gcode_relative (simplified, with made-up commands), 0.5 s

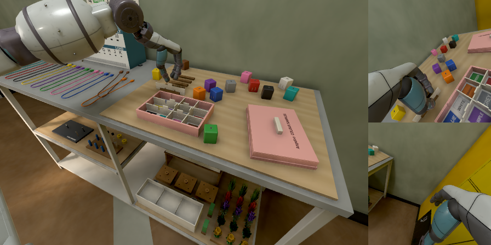R 635 -538 248, 0 0 -100, 100 0 0, 119, tips 21 -14 152, 30 130 154, 6 130 155. L 694 499 105, 5 -1 -100, -98 18 -6, 15, tips 21 -40 153, 30 -76 155, 5 -76 154. Base. Head 40 39. Camera 246 55 379, 59 50 -63, 64 -77 0

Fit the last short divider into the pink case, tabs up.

T2 G91 G1 X25.8 Y30.3 Z-10.6 A0.0 B-0.1 C19.1 S15.8
